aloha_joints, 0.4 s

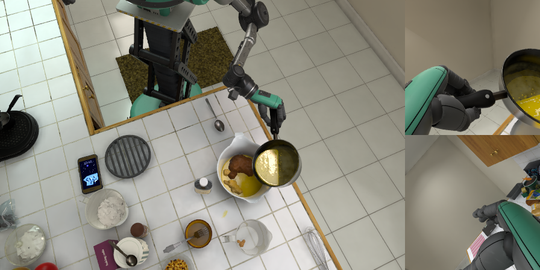R joints 86 30 -44 124 -127 61 -48, 365 96 670, 4 100 -6, 100 -4 3, 96, tips 15 -12 123, 21 106 124, 4 106 125, -13 107 122, -28 104 102. L joints -33 32 30 127 -27 -82 107, 301 603 204, 46 52 -72, 27 -86 -44, 0, tips 16 -43 123, 21 -54 124, 5 -46 121, -12 -49 122, -28 -49 108. Torso joints 438. Camera 752 505 1063, -35 -13 -93, -38 92 2
[-0.569, 0.553, 0.518, 2.219, -0.471, -1.425, 1.866, 0.00, 0.016, -0.043, 0.123, 0.021, -0.054, 0.124, 0.005, -0.046, 0.121, -0.012, -0.049, 0.122, -0.028, -0.049, 0.108, 1.501, 0.526, -0.774, 2.168, -2.223, 1.062, -0.842, 1.00, 0.015, -0.012, 0.123, 0.021, 0.106, 0.124, 0.004, 0.106, 0.125, -0.013, 0.107, 0.122, -0.028, 0.104, 0.102, 0.438]

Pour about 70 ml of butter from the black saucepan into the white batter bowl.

[-0.574, 0.547, 0.518, 2.224, -0.483, -1.416, 1.881, 0.00, 0.015, -0.072, 0.108, 0.019, -0.030, 0.112, 0.004, -0.044, 0.120, -0.012, -0.049, 0.122, -0.028, -0.049, 0.108, 1.500, 0.528, -0.772, 2.170, -2.222, 1.062, -0.841, 1.00, 0.015, -0.012, 0.123, 0.021, 0.106, 0.124, 0.004, 0.106, 0.125, -0.013, 0.107, 0.122, -0.028, 0.104, 0.102, 0.438]
